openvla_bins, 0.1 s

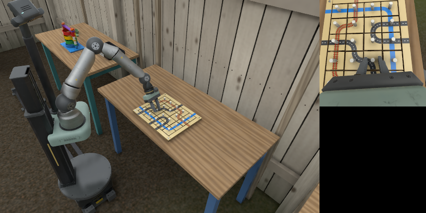R -20 17 1526, 35 89 29, -71 45 -54, 30. Base. Camera 1809, 0 -77 -64

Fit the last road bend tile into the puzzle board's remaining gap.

128 123 124 128 128 128 70 128 128 128
